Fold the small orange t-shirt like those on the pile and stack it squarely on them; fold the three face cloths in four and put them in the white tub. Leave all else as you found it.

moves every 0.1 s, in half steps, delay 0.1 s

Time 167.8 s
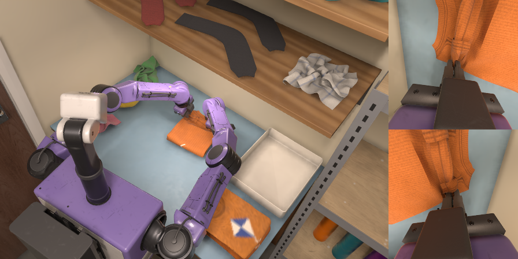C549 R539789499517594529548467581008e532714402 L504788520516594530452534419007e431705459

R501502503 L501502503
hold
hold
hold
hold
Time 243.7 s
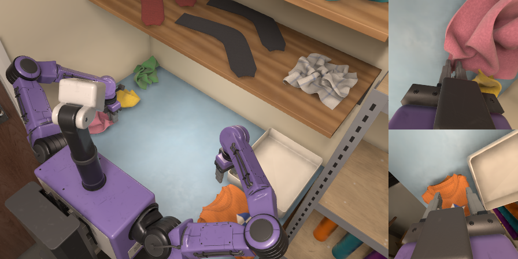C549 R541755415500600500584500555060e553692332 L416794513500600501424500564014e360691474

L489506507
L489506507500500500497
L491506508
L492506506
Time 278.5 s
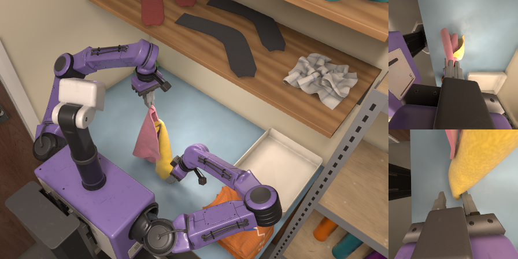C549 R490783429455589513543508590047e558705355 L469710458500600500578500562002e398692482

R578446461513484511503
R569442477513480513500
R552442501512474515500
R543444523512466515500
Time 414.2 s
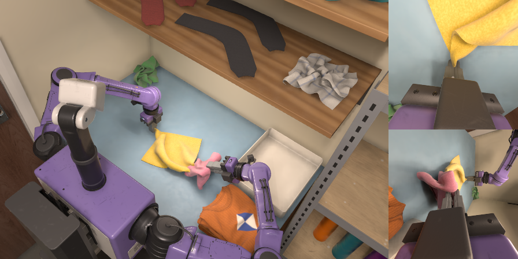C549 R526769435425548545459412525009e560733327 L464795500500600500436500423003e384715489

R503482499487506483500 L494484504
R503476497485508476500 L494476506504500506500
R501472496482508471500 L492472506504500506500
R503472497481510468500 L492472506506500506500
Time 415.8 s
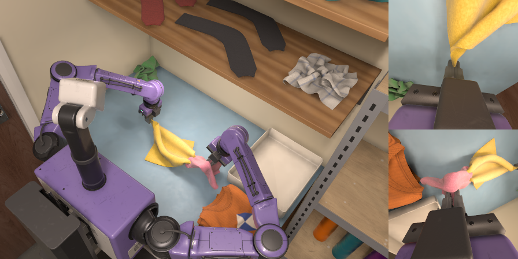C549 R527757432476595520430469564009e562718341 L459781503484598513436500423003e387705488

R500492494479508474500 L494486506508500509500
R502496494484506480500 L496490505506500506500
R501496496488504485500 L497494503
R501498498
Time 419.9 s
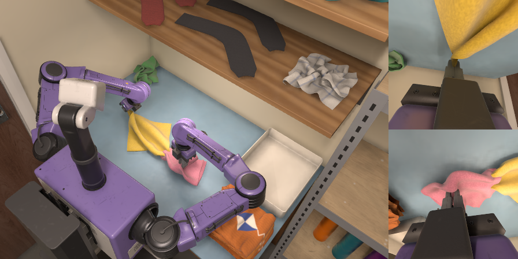C549 R500785444500600500433500574008e552718380 L429784522457583536436500423003e377706486

R480534485 L489504496503500503500
R487524489
L496502499501500503500
R497508495
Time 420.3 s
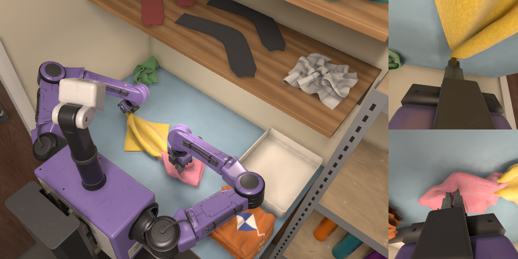C549 R497789442500600500433500574008e552720380 L427784522456582537436500423003e376706486

R499504497
hold
hold
R500502500500500500510
R501500498
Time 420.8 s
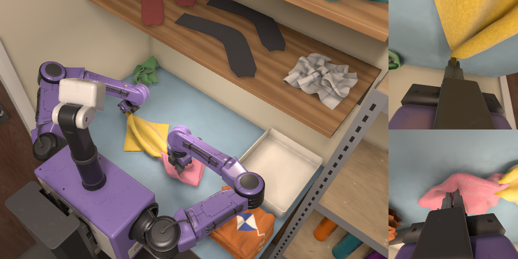C549 R497790442500600500433500574008e552720380 L427785522455582537436500423003e376706486

R501500498500500500510
R500494500500498500500
R500482500500494500505
R506450500500484500500e503484492
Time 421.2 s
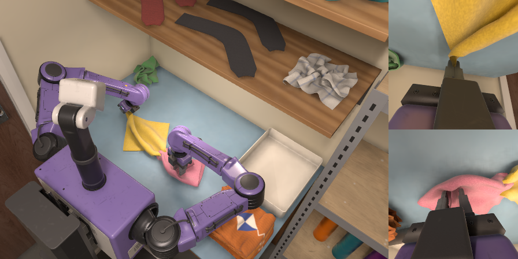C549 R497789442500600500432500574033e552720380 L427785522455582537436500423003e376706486

R513422500500476500503e505470485
R521426501500466500500e506476483
R527448501500460500500e508490482
R534474499498454499500e511506480
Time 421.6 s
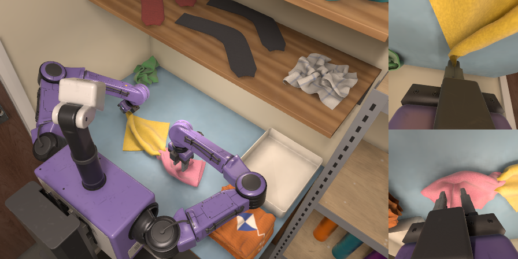C549 R499779442500600500423500564036e553717378 L427785522455582537436500423003e376706486

R542490499498452499503
R552498496500452500500
R557500494500452500500
R561500493500456500500
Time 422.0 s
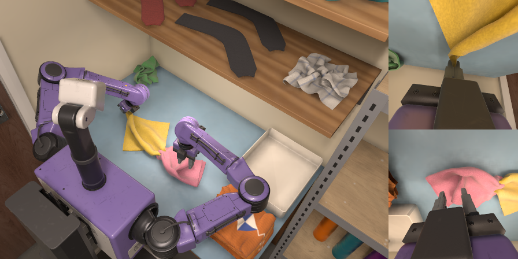C549 R505777442500600500409500542039e556719373 L427785522455582537436500423003e376706486

R559500494500460500500
R548500495500468500500
R535500497500478500500
R520500498
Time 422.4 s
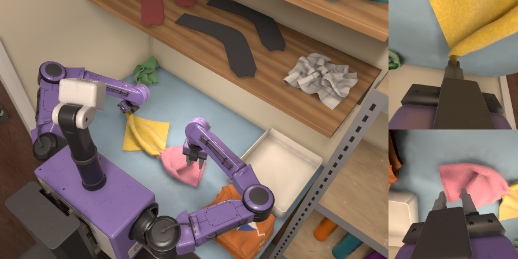C549 R514777441500600500403500522039e558721369 L427785522455582537436500423003e376706486

R511500499500494500500
hold
hold
hold
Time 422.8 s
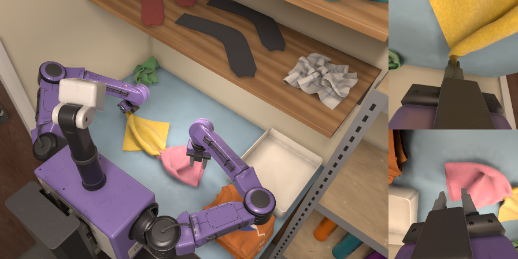C549 R516777441500600500402500519039e558722368 L427785522455582537436500423003e376706486

hold
R500508500500502500500
R499518502500504500500e498512506
R499534504500508500500e497520508
R499548504501512498497e500528506
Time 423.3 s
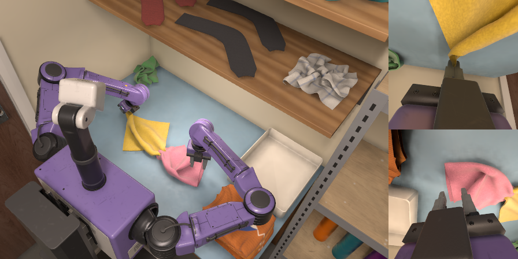C549 R516780441500600500402500520039e558723368 L427785522455582537436500423003e376706486

R501558504501514498500e499534504
R501560503501512498500
R500552500
R500540500
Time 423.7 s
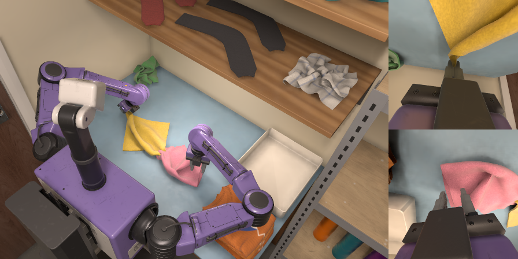C549 R516789442501600500404501527036e558728369 L427784522455582537436500423003e376706486

R500524500
hold
hold
hold
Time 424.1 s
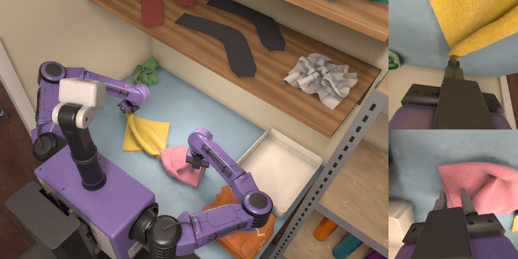C549 R516792442501600500404501527036e558729369 L427785522455582537436500423003e376706486

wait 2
R498502499
R500504500
R500506500
R500508500
R500508500
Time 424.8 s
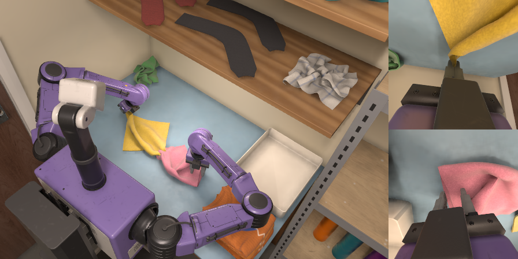C549 R516792442501600500404501527036e557729369 L427785522455582537436500423003e376706486

R500508500
hold
hold
hold
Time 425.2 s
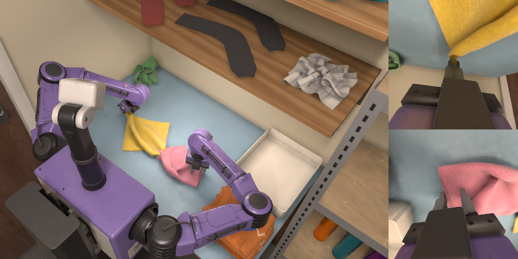C549 R516793442501600500404500527036e557730369 L427784522455582537436500423003e376706486

R500504500
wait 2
R498504499500500500495
hold
R496504501500500500496
R494504500
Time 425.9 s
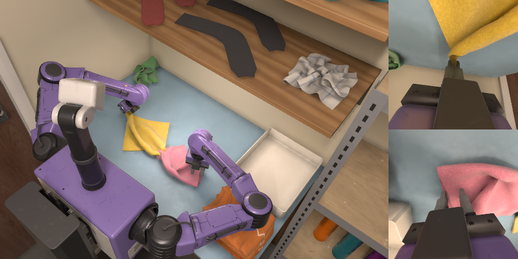C549 R516793442500600500404500527027e557730369 L427785522455582537436500423003e376706486

R493506502498500499495
R493504502
R493504502498500499496
R493506502
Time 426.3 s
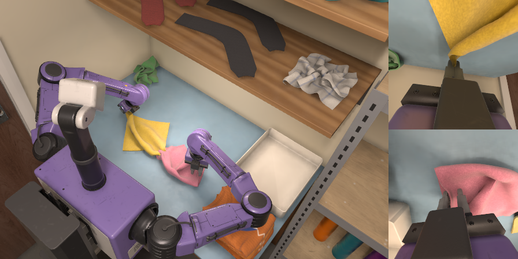C549 R515793442500600500404500527017e557730370 L427784522455582537436500423003e376706486

R493506502500500500495
R493504502
R493504502500500500496
R491504501
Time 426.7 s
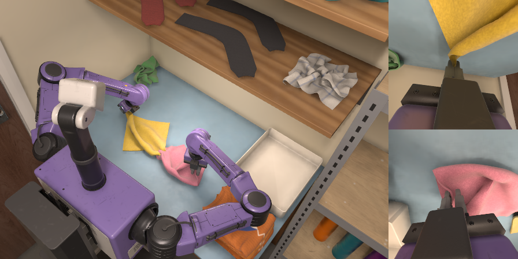C549 R514793442500600500404500527009e557730371 L427784522455582537436500423003e376706486

R491506501500500500497
R491506501
hold
R494506500
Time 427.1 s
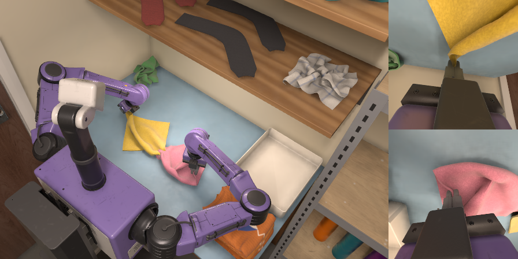C549 R513793443501600501404500527004e557729372 L427784522455582537436500423003e376706486

R496506499
hold
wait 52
R503498497497500501511
R508490496497500501525
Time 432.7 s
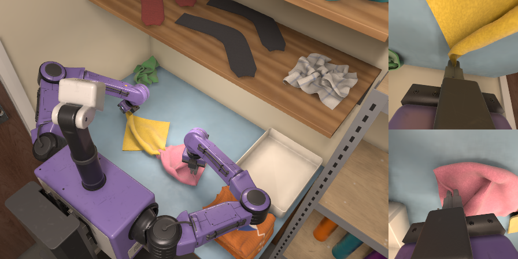C549 R512793443501600500404500527004e556729372 L427784522455582537436500423003e376706486

R508476496
R504462499500500500505
R496458499
R492462499
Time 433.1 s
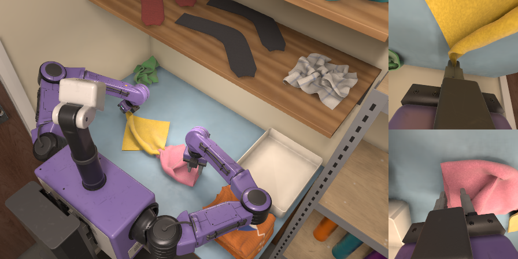C549 R513789442500600500404500527034e557726371 L427784522455582537436500423003e376706486

R494474500
hold
hold
hold
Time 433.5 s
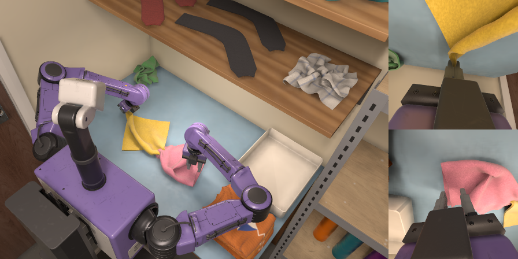C549 R512785442500600500404500527034e557724372 L427784522455582537436500423003e376706486

hold
R489502494500502500503
R480506489500504500506
R473516485500506500500e501512503
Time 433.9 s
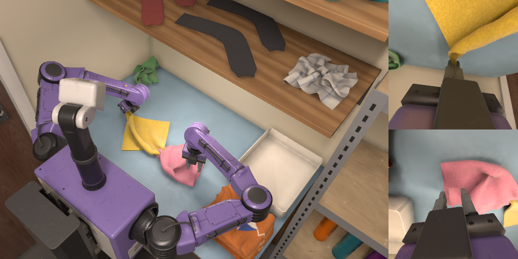C549 R511785442500600500404500528040e557724372 L427785522455582537436500423003e376706486

R473526485500506500500
R479534487
R488532492
R493524496
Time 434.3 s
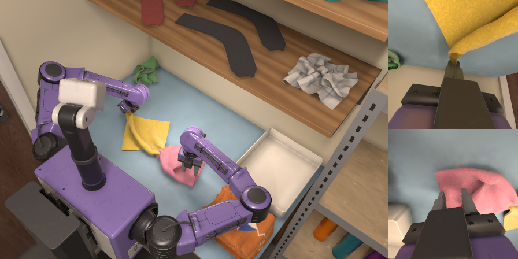C549 R508790440500600500405500530040e556727372 L427784522455582537436500423003e376706486

R496514499
hold
hold
hold
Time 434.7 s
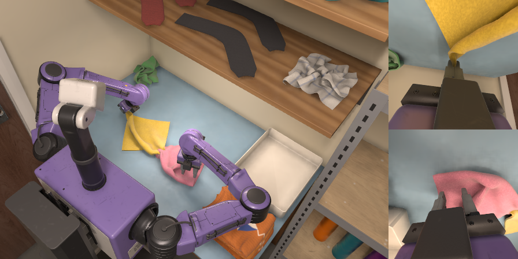C549 R507791440500600500405500530040e556728372 L427784522455582537436500423003e376706486

hold
R500502500
R500504500
R500506500
R501508498
R501508498
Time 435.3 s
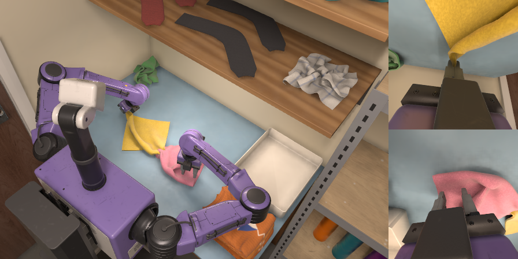C549 R507792440500600500405500530040e556728372 L427785522455582537436500423003e376706486

R500510500
R498510499
hold
hold
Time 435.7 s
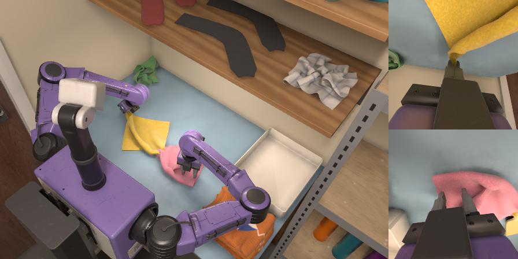C549 R507793440500600500405500530040e556728372 L427784522455582537436500423003e376706486

R500504500
hold
hold
R500504500500500500494
R500506500
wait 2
R501506498499500502495
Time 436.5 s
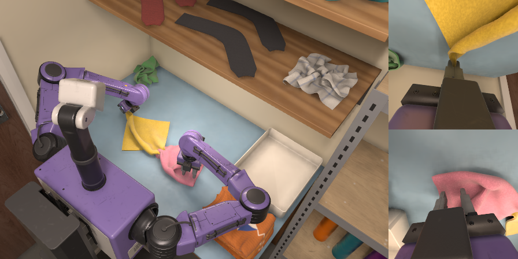C549 R507793440500600500405500530034e556728372 L427784522455582537436500423003e376706486

hold
R501506498499500502494
hold
R498506499500500500495
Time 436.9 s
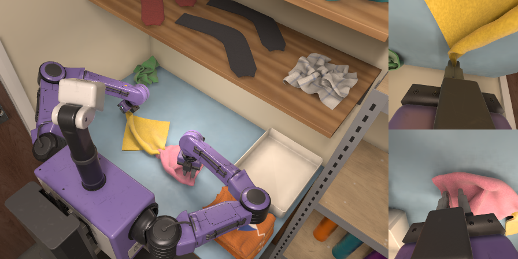C549 R507793440500600500405500530024e556728372 L427784522455582537436500423003e376706486

hold
R500506500500500500494
hold
R501506498498500499494
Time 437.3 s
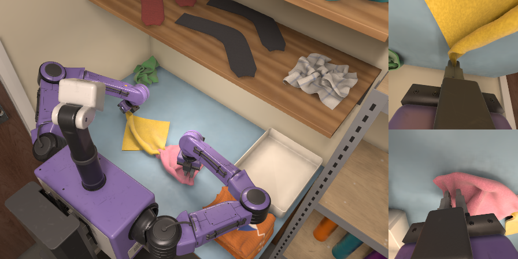C549 R507793440500600500405500530015e556728372 L427784522455582537436500423003e376706486

hold
R501508498498500499495
hold
R500506500500500500495
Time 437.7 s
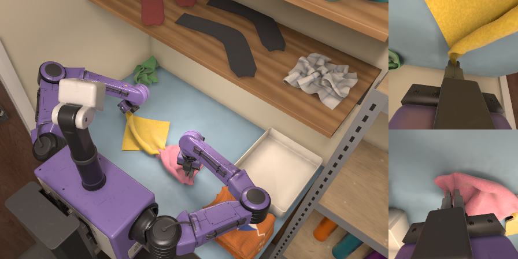C549 R507793440500600500405500530009e556728372 L427784522455582537436500423003e376706486

R500506500500500500495
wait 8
R501504496499504502500
R502500494499508502500
R502494488499516502500
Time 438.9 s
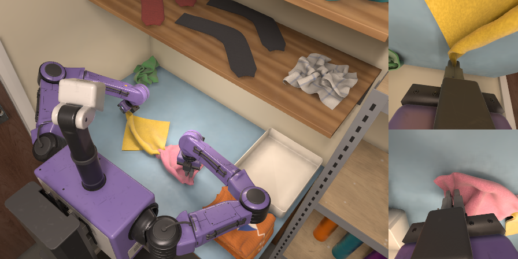C549 R507793440500600500405500531008e556728372 L427784522455582537436500423003e376706486

R504486482500522500500
R505480479500530500500
R506474477500534500500
R502476475500538500500
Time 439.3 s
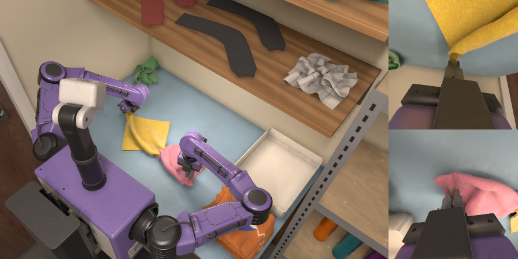C549 R508791437500600500409500542008e558725369 L427784522455582537436500423003e376706486

R500476475499538502500
R498480474497540501500e507480479
R496482473498540499500e506486481
R495484471498540499500
